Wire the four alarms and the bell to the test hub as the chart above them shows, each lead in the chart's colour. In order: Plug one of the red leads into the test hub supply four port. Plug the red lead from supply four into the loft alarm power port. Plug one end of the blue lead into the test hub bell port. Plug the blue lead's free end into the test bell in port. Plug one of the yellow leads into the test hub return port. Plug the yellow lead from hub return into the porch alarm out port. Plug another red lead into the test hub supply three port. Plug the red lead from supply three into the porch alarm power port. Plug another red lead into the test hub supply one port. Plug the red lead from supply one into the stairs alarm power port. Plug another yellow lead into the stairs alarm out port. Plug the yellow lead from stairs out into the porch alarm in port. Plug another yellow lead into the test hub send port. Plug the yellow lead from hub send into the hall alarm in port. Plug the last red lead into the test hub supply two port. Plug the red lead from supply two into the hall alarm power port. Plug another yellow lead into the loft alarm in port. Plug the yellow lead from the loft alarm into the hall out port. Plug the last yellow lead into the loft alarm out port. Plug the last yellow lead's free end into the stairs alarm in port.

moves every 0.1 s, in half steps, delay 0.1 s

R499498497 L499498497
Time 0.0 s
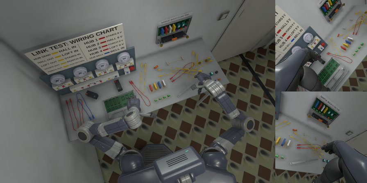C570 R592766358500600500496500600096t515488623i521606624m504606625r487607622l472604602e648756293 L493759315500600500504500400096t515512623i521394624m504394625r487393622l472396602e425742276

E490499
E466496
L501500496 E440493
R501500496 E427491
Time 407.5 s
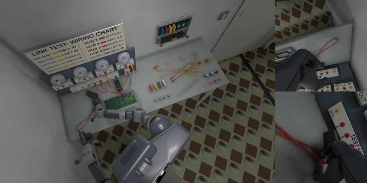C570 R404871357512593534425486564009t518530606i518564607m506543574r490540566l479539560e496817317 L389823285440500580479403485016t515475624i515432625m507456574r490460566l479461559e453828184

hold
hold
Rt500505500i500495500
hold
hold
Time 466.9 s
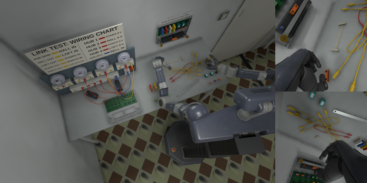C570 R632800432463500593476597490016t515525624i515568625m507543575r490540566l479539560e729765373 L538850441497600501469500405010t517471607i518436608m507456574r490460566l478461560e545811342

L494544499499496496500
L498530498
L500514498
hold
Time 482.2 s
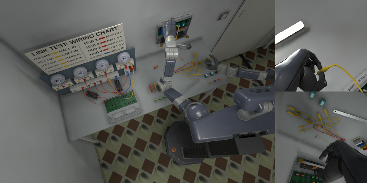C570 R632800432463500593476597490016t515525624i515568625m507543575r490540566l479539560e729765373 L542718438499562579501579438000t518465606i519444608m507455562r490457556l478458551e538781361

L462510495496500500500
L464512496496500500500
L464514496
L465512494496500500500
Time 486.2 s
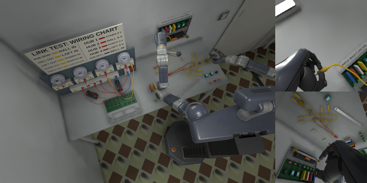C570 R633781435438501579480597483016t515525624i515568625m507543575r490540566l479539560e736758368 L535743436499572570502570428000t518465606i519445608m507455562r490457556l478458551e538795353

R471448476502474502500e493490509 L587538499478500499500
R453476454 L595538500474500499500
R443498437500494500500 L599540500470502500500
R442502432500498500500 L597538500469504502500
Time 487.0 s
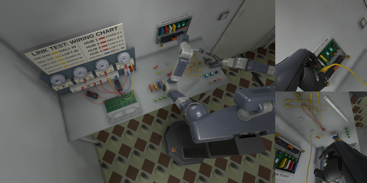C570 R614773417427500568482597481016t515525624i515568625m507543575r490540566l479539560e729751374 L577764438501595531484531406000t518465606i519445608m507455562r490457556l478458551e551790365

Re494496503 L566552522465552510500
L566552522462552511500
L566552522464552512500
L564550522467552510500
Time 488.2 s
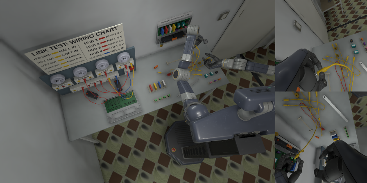C570 R614773416427500568482597481016t515525624i515568625m507543575r490540566l479539560e729750374 L602785446491598484425483436000t518465606i519445608m507455562r490457556l478458551e567769376

hold
R498500498 L498500498
L498500498
R498500498
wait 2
R493506505502502502500
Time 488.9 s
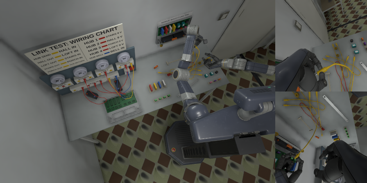C570 R614773417427500568482597481016t515525624i515568625m507543575r490540566l479539560e729750374 L602785446492598484425483436000t518465606i519445608m507455562r490457556l478458551e567769376

R488516519503504504500 L499500496
R480528534507506507500
R474536547511508509500
R474538549511506509500 L498498498
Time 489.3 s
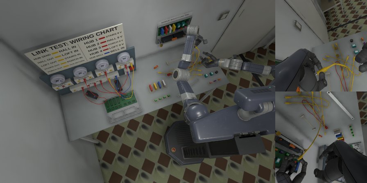C570 R611778423429494571478596486016t515525624i515568625m507543575r490540566l479539560e726755377 L602785446491598484425483436000t518465606i519445608m507455562r490457556l478458551e567770376

R482532548507506507500
R494520546503504504500
R503510543
R504504535502500500500
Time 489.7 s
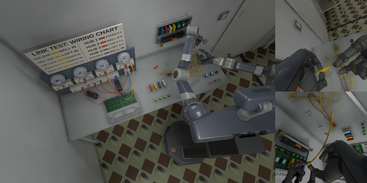C570 R608784434432488573473596491016t515525624i515568625m507543575r490540566l479539560e722764379 L602785446492598484425483436000t518465606i519445608m507455562r490457556l478458551e567770376

R497500526
R492500517
R491498509
hold
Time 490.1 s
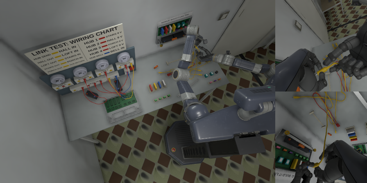C570 R607784440432487572473596491016t515525624i515568625m507543575r490540566l479539560e719762381 L602785446492598484425483436000t518465606i519445608m507455562r490457556l478458551e567770376

Li503513489
hold
hold
hold
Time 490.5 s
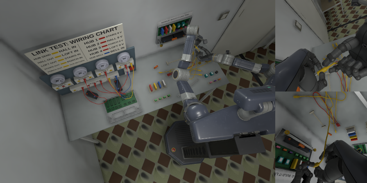C570 R607784440432487572473596491016t515525624i515568625m507543575r490540566l479539560e719762381 L602785446492598484425483436000t518465606i519445608m507455562r490457556l478458551e567770376

hold
hold
hold
hold
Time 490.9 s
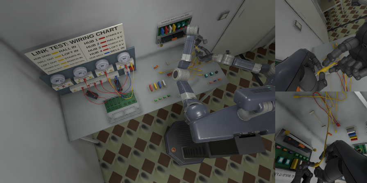C570 R607784440432487572473596491016t515525624i515568625m507543575r490540566l479539560e719762381 L602785446492598484425483436000t518465606i519445608m507455562r490457556l478458551e567770376

hold
hold
hold
Rt500504500i500498500
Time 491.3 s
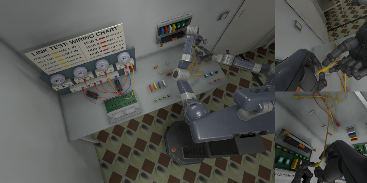C570 R607784440432487572473596491016t515525624i515568625m507543575r490540566l479539560e719762381 L602785446492598484425483436000t518465606i519445608m507455562r490457556l478458551e567770376

R500498498t500506500i500496500
hold
Rt500505500i500496500
R500500498t500504500i500496500
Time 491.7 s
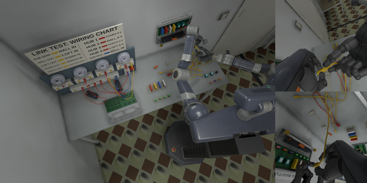C570 R607784440432487572473596491009t515531624i515565625m507543575r490540566l479539560e720762381 L602785446492598484425483436000t518465606i519445608m507455562r490457556l478458551e567770376

Rt500504500i500496500
Rt500504500i501495500
Rt500504500i501495500
Rt500504500i501495500
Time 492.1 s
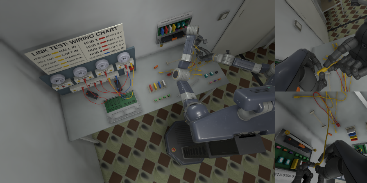C570 R607784440432487572473596491000t515536624i516559625m507543575r490540566l479539560e720762381 L602785446492598484425483436000t518465606i519445608m507455562r490457556l478458551e567770376

Rt500504500i500495500
R498498498t499500500i500495500
Rt500501500i500498500
Rt500507498i501494498m500500498r500501499l500500499
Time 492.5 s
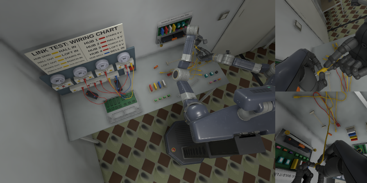C570 R607784440432487572473596491000t515537625i516556626m507543575r490540566l479539560e720762381 L602785446492598484426483435000t518465606i519445608m507455562r490457556l478458551e567770376

Rt501511497i502491497m500500497r500500497l500500497
Rm500500497l501500497
Rm500500497r500500497
Rm500500497r500500497l501501497
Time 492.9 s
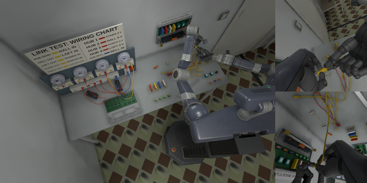C570 R607784440432487572473596491000t515538625i517555626m507543571r490540563l479539557e720762381 L602785446492598484425483436000t518465606i519445608m507455562r490457556l478458551e567770376

Rt501510497m500500497r500500497
Rm500500497r500500497
Rm500500497r500500497l500500498
hold
Rt500509497i500492497m500500497r500501498l500501498
Rt500506498i500495498m500501498l500501499
Rm500501500r499502500l500501500
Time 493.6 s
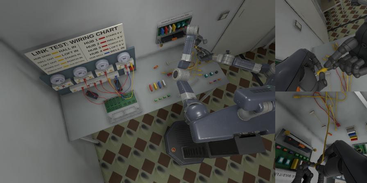C570 R607784440432487572473596491000t515538625i516556626m507544565r490541558l479541552e720762381 L602785446492598484425483436000t518465606i519445608m507455562r490457556l478458551e567770376

Rm500500502r499501501l500500502
Rr500501502 Lt500492497i502511492
Lt500497499i501504497
Lt500501500i499500500
Rt501507498i501493498 Lt501502500i498498500
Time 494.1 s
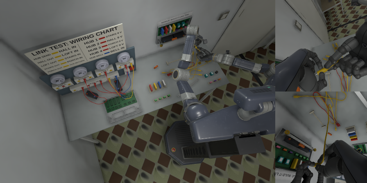C570 R607784440432487572472596491000t514538625i516556626m507544567r490542560l478541554e719762381 L602785446492598484426483435001t518465607i521444608m507455562r490457556l478458551e567770376

Rt501506498i501494498m500500501 Lt501503500i499497500
Lt500504500i499496500
Lt499508500i498490500m500501505r500501502l500501501
Lt499507500m500502507r500502506l501502505
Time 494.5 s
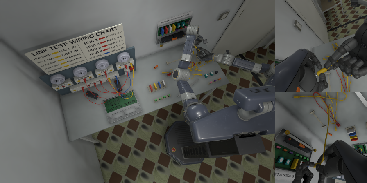C570 R607784441432487572473596491000t514538624i516555626m507544568r490542560l479541554e719762381 L602785446492598484425483436007t518470607i518440608m507455563r490457556l478458551e567770376

Lt499504500i499494500m500501508r500501504l500502504
Lt500499500m500500506r500503504l501502506
Lm500500505r500502504
L496494500l501501504
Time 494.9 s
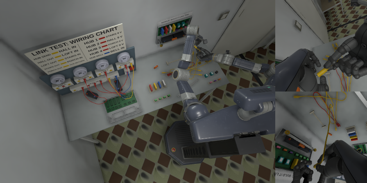C570 R607784441432487572473596491000t514538624i516555626m507544568r490542560l479541554e719762381 L602785446492598484425483436015t517475607i517433608m507457571r490459561l478460555e567770376

L491486505
L485470510r500499502
L478458515
L465468510502492500500
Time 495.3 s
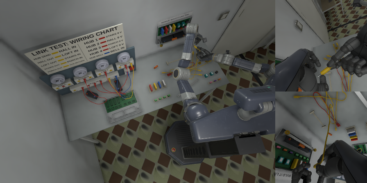C570 R607784441432487572473596491000t514538624i516555626m507544568r490542560l479541554e719762381 L599781448492598483425483436014t517473607i517433608m507457574r490460565l479461559e568762377

L450490500504482500500
L431524487506472499500
L423554474508466499500
L417570468508462499500
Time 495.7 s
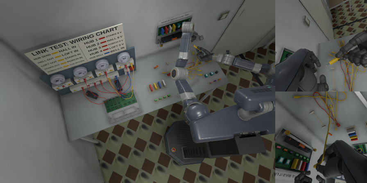C570 R607784440432487572472596491000t514538624i516555626m507544568r490542560l479541554e719762381 L587782448494599486437486424014t517473607i517433608m507457574r490460566l479461559e558774373

L422572466508462501500e446592449
L431578469508466501500
L441584475506470501500
L446592479506474501500
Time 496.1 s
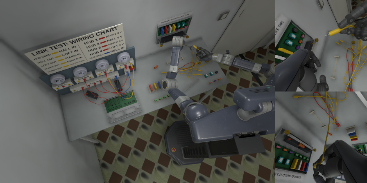C570 R607784440432487572473596491000t514538624i516555626m507544568r490542560l479541554e719762381 L571799442498600491460491409014t517473607i517433608m507457574r490460566l479461559e549794361

L450596480506476501500
L454598480504478499500
L454598480504478499500
L454598480506478501500
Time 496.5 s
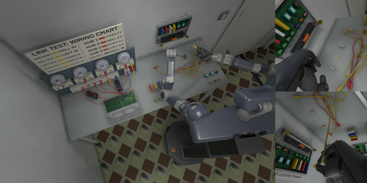C570 R607784441432487572473596491000t514538624i516555626m507544568r490542560l479541554e719762381 L561818439499600494476494403014t517473607i517433608m507457574r490460566l479461559e548806351

L454596480506478501500
L456594480506478501500
L462594483504480500500
L475586487502486500500
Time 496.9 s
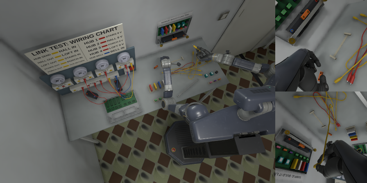C570 R607784440432487572473596491000t514538624i516555626m507544568r490542560l479541554e719762381 L550843434500600499494499400014t517473607i517433608m507457574r490460566l479461559e552819336

L487576492502494502500
L495556495502498502500
L499534496
L500516498
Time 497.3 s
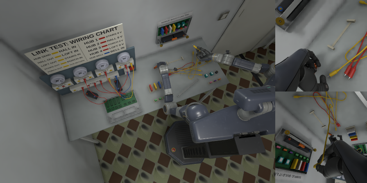C570 R607784441432487572473596491000t514538624i516555626m507544568r490542560l479541554e719762381 L547857433500600499499499400014t517473607i517433608m507457574r490460566l479461559e555821332

hold
hold
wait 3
R502498496 L502496498
hold
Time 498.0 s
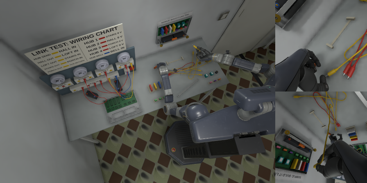C570 R607784440432487572473596491000t514538624i516555626m507544568r490542560l479541554e719762381 L547859433500600500499500400014t517473607i517433608m507457574r490460566l479461559e555821332

hold
hold
L504506499
L506516499
L508530497
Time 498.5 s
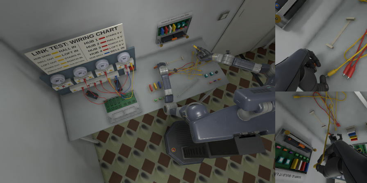C570 R607784440432487572473596491000t514538624i516555626m507544568r490542560l479541554e720762381 L547860434500600500499500400014t517473607i517433608m507457574r490460566l479461559e555822331

L510538497502500498500
L508538499
L504532499
L502522498e496496501
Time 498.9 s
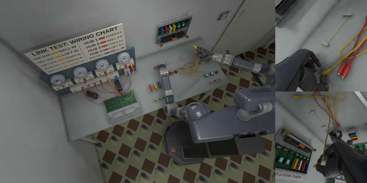C570 R607784440432487572473596491000t514538624i516555626m507544568r490542560l479541554e720762381 L549867434500600500499500400014t517473607i517433608m507457574r490460566l479461559e557823330

L500514498e494496501
L500506498500498500500
hold
hold
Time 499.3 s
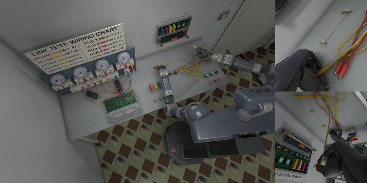C570 R607784440432487572473596491000t514538624i516555626m507544568r490542560l479541554e720762381 L549871434501600500500500400014t517473607i517433608m507457574r490460566l479461559e556822330

hold
Lt500495500i501505500
hold
Li501505500
Li500505500
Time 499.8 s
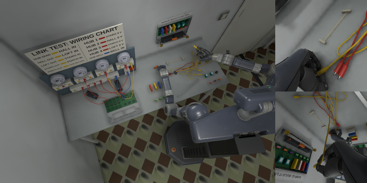C570 R607784440432487572473596491000t514538624i516555626m507544568r490542560l479541554e720762381 L549871434501600500500500400008t517469607i518437608m507457574r490460566l479461559e556822330

Lt500499500i500505500
Lt500498500i500505500
Lt500497500i501505500
Lt500496500i501505500
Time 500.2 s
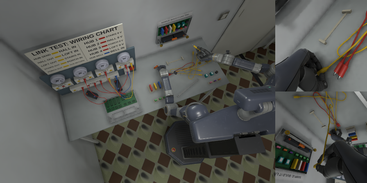C570 R607784440432487572473596491000t514538624i516555626m507544568r490542560l479541554e720762381 L549871434501600500500500400003t517467607i518442608m507457574r490460566l479461559e556822330

Lt500501499i500501499
Lt501496497i501505497m500500499r500500499l500499499
Lt501491494i502509493m500500497r500500497l501500497
Lt501487493i502511493
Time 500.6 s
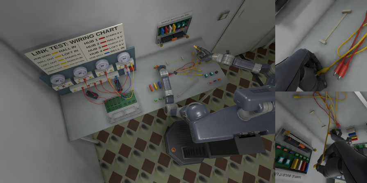C570 R607784440432487572473596491000t514538624i516555626m507544568r490542560l479541554e720762381 L549871434501600500500500400001t518466606i519444608m507457574r490460565l479461559e556822330

L500496498m500500497r500500497l501500497
L500492498t501487493i501513492m500500497r500500497l501500497
L502478498t501487494m500500497
L504462499m500500497r500500497l500500498
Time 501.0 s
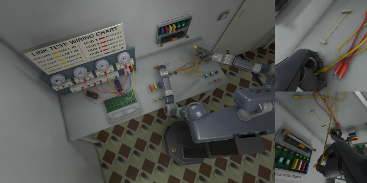C570 R607784440432487572473596491000t514538624i516555626m507544568r490542560l479541554e720762381 L549870434501600500500500400000t517465606i521444608m507457569r490460561l479461555e556822330

R502502496 L506446497m500500497r500499497l500500498
R508510497500502500500 L510430497
R524518501498508498500 L510414497t503487493m500500497r500499498l500499498
R548522504495520495500 L510404497
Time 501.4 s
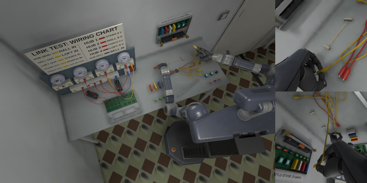C570 R608785440433487573473596492000t514538624i516555626m507544568r490542560l479541554e720763380 L550859434500600501500501400000t517465606i519444608m507457566r490460558l479461553e556822331

R568516506491530495500 L510398499
R582506508487540492500 L510394499m500499498r500499499l500499499
R576500507489540493500 L510392497
R556498505493530495500 L508392497
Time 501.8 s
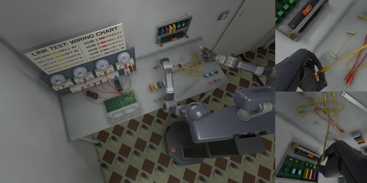C570 R622789443449496586475596490000t514538624i516555626m507544568r490542560l479541554e725766377 L553837434500600501500501400000t518465606i519444608m507456564r490459557l478460552e553818337

R532498502494518497500t501507498 L510396499498502500500m500499500r499498499l500499500e474458547
L514400500498506500500
Rm500500499 L524412499498518502500
L540430499494534503500
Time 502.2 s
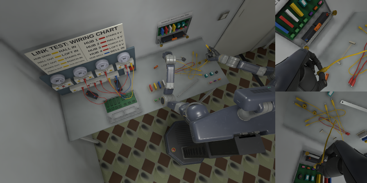C570 R631789444463501593476597490000t514538624i516555626m507544568r490542560l479541554e726765376 L556812434500600500496500400001t518465606i519444608m507455563r490457556l478458551e548807349

L553448498491548505500
L561456499491558505500
L564462500489562505500
L566462500489562505500
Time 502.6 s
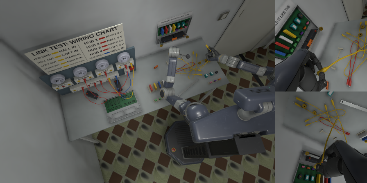C570 R631789444463500593476597490000t514538624i516555626m507544567r490542560l479541554e726765376 L568800434495600494459493409001t518465606i519444608m507455563r490457556l478458551e548796359

L567464498492562503500
L563466498492560503500
L551470498492548503500
L536478498496532503500
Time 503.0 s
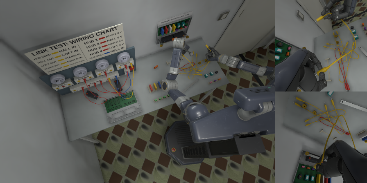C570 R631789444463500593476597490000t514538624i516555626m507544567r490542560l479541554e726765376 L581793434488599491423485438001t518465606i519444608m507455563r490457556l478458551e552785368

L521488497498518502500
L506496497498508500500t501488494i503514491
hold
L498498498
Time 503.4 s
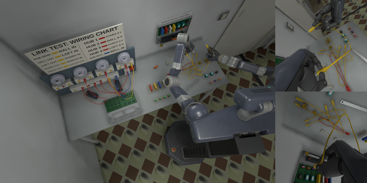C570 R631789444463500593476597490000t514538624i516555626m507544567r490542560l479541554e726765376 L585791434485598490416482448001t518465606i519444608m507455563r490457556l478458551e554782369

hold
hold
hold
hold
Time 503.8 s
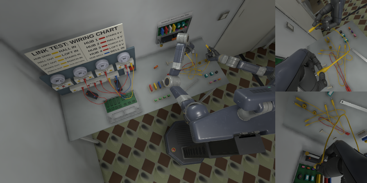C570 R631789444463500593476597490000t514538624i516555626m507544567r490542560l479541554e726765376 L585791434486598490416483448001t518466606i519445608m507455563r490457556l478458551e554782369

hold
B500501500
B500505502
B499512506
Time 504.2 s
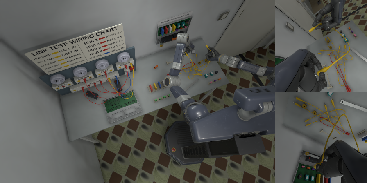C570 R631789444463500593476597490000t514538624i516555626m507544567r490542560l479541554e725765376 L585791434486598490416483448001t518466606i519445608m507455563r490457556l478458551e553782369

R496498498 B498519510
B497526513
B496533516
B496539519
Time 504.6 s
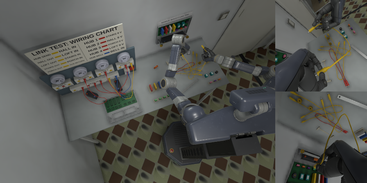C570 R617789442460500591476597489000t514538624i516555626m507544567r490542560l479541554e710765377 L571791430486598490418482445001t518466606i519445608m507455563r490457556l478458551e539782363

B495545522
B494550524
B494554526
B494558529
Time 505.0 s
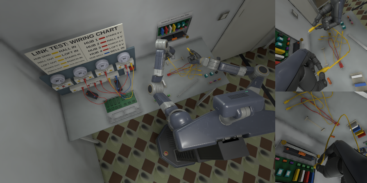C570 R586789435453500588477597487000t514538624i516555626m507544567r490542560l479541554e683765377 L541791421487598489422483440001t518466606i519445608m507455563r490457556l478458551e513782351

B493561531
B492564532
B492567533
B491568533
